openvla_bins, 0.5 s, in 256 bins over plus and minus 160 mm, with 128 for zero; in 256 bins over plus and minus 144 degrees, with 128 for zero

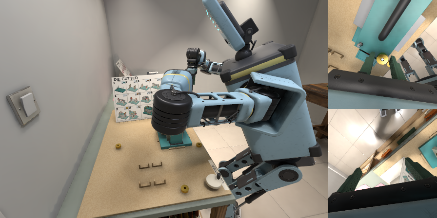R 192 -163 1055, 3 90 43, -36 41 -84, 110. L 83 56 756, 2 90 44, 88 -23 43, 38. Base. Camera 1359, -3 -90 -43

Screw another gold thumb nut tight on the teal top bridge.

128 128 128 128 128 128 255 121 99 113 128 125 127 121 128 128 128
